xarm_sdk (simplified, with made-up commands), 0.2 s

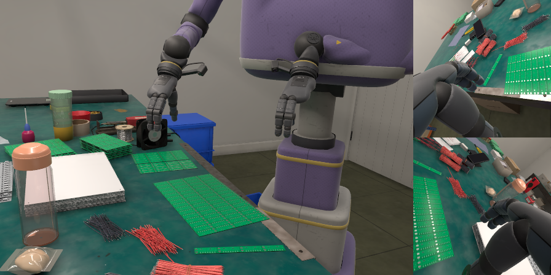R 318 -338 917, 0 0 -100, 100 0 0, 83, tips 17 -11 104, 26 92 107, 7 92 107. L 285 -34 937, 0 0 -100, -100 0 0, 83, tips 17 11 104, 26 -92 107, 7 -92 107. Camera 1093 103 1135, -89 -37 -28, -39 92 3
right.set_servo_cartesian([318.4, -337.6, 916.8, -179.9, -0.1, 90.1])
right.set_gripper_position(850)
right.move_thumb(16.7, -10.8, 104.2)
right.move_index(26.3, 91.7, 106.6)
right.move_middle(7.2, 91.7, 106.6)
left.set_servo_cartesian([284.7, -33.7, 937.1, 179.9, 0.1, -90.0])
left.set_gripper_position(850)
left.move_thumb(16.8, 10.8, 104.2)
left.move_index(26.3, -91.7, 106.6)
left.move_middle(7.2, -91.7, 106.6)

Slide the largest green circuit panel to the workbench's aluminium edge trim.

right.set_servo_cartesian([318.7, -337.9, 896.4, -179.9, 0.0, 90.1])
left.set_servo_cartesian([284.2, -33.4, 916.9, 179.9, 0.1, -90.0])
